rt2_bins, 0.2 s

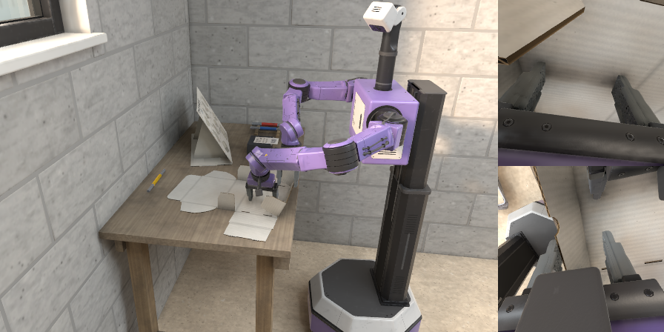R 396 146 68, 3 13 -99, 98 -22 0, 55. L 489 191 19, -7 -34 -94, 98 -22 0, 88. Base. Camera 451 1560 801, 6 -90 -43, -100 -7 0

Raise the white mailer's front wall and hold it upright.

0 128 128 128 128 128 128 214 128 129 130 128 128 128 16 128 128 128
